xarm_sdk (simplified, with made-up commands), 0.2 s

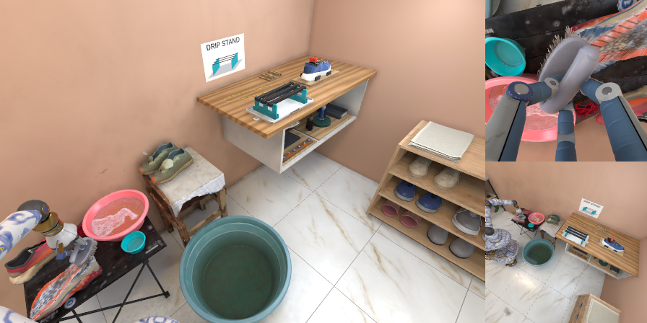R 378 436 622, 9 1 -100, -17 99 0, 0, tips 0 -7 146, 5 2 145, -5 2 146. Base. Camera 32 -282 1409, 75 15 -64, 16 -99 -5
arm.set_servo_cartesian([377.7, 435.6, 622.3, -179.8, 5.0, -170.5])
arm.set_gripper_position(0)
arm.move_thumb(0.0, -7.2, 145.7)
arm.move_index(5.1, 2.4, 145.4)
arm.move_middle(-4.8, 2.3, 146.2)
base.move(0.0, 0.0, 0.0)

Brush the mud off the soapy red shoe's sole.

arm.set_servo_cartesian([363.3, 449.7, 618.8, -180.4, 7.5, -179.8])
arm.set_gripper_position(188)
arm.move_thumb(0.0, 16.2, 130.0)
arm.move_index(-22.8, -12.6, 120.8)
arm.move_middle(25.0, -14.9, 118.6)
